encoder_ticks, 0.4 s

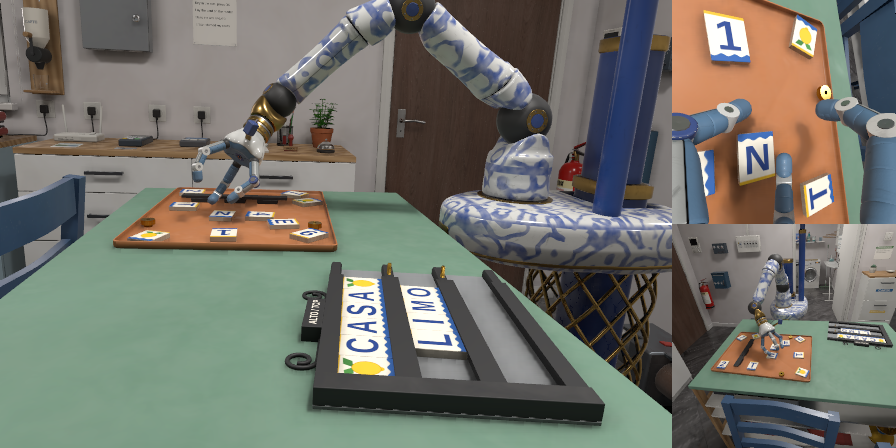R joints -4 46 -18 88 80 47 -35, 705 56 66, 49 51 -70, 82 -55 18, 69, tips 0 -42 145, 36 21 144, -38 22 145. Torso joints 544. Base. Camera 593 1081 259, -12 -96 -24, -99 12 4
2003,2575,1848,3048,2956,2579,1647,69,0,-42,145,36,21,144,-38,22,145,544,0,0,2048

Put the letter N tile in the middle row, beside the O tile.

1820,2669,1624,2852,2580,2673,2123,48,0,-35,140,29,16,139,-29,16,139,544,0,0,2048
